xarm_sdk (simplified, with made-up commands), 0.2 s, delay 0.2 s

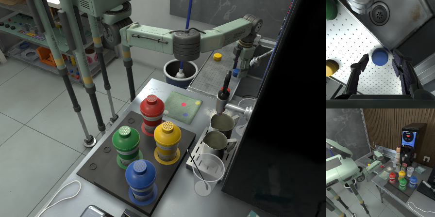R 682 345 816, 0 0 -100, 82 -58 0, 62. Base. Camera 980 -653 1578, -42 54 -73, 79 61 0
arm.set_servo_cartesian([681.7, 344.5, 816.2, 179.9, 0.1, 54.7])
arm.set_gripper_position(438)
base.move(0.0, 0.0, 0.0)

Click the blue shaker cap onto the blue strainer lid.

arm.set_servo_cartesian([681.7, 344.6, 810.4, 179.9, 0.0, 54.7])
base.move(-0.1, 0.0, 0.0)
